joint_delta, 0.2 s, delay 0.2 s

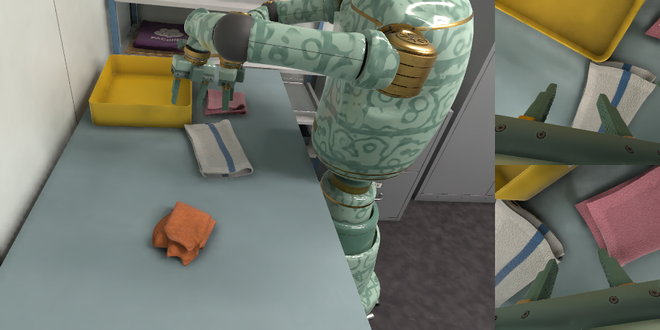R joints 73 37 -81 113 -146 111 43, 418 -134 875, -1 2 -100, -9 -100 -2, 63. L joints 101 3 -106 78 -122 93 -18, 526 -11 926, 17 9 -98, -90 -40 -19, 63. Torso joints 313. Base. Camera 343 936 1431, -1 -80 -60, -99 -7 11

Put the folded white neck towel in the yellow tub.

R513404499419499536796500 L476662500655526473485500 B500500500
